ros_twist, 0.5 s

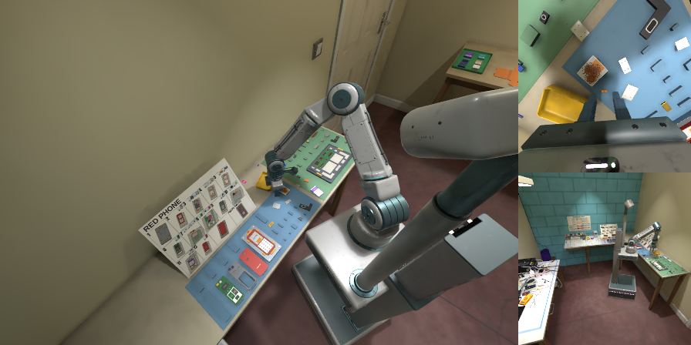R 433 209 45, -1 0 -100, -96 27 1, 30. Base. Camera -121 480 985, 58 -21 -79, -43 -90 -8

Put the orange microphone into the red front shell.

twist: {linear: {x: 0.003, y: 0.002, z: -0.051}, angular: {x: 0.00, y: 0.00, z: -0.12}}
gripper: {position: 0.019}
cmd_vel: {linear: {x: 0.000, y: 0.000}, angular: {z: 0.000}}
